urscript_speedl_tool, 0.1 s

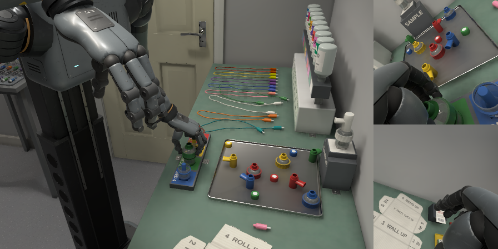R -98 222 423, 0 100 0, 79 0 -61, 96, tips 17 -13 122, 29 106 124, 6 107 125, -18 107 121. L -18 656 880, 0 100 4, -100 0 4, 40, tips 17 -19 123, 26 -75 125, 6 -75 124, -14 -43 56. Base. Camera 729, -2 53 85, 100 4 0

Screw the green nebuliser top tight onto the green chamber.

speedl(in_tool([0.000, 0.000, 0.000, 0.00, 0.00, 0.00]), a=5) # right
rq_move(0) # right
set_thumb([0.000, 0.000, 0.000]) # right
set_index([0.000, 0.000, 0.000]) # right
set_middle([0.000, 0.000, 0.000]) # right
set_ring([0.000, 0.000, 0.000]) # right
speedl(in_tool([-0.004, 0.000, 0.004, 0.06, 0.00, 1.57]), a=5) # left
rq_move(189) # left
set_thumb([0.000, 0.000, 0.000]) # left
set_index([0.000, 0.000, 0.000]) # left
set_middle([0.000, 0.000, 0.000]) # left
set_ring([0.000, 0.000, 0.000]) # left
set_base([0.000, 0.000, 0.00])
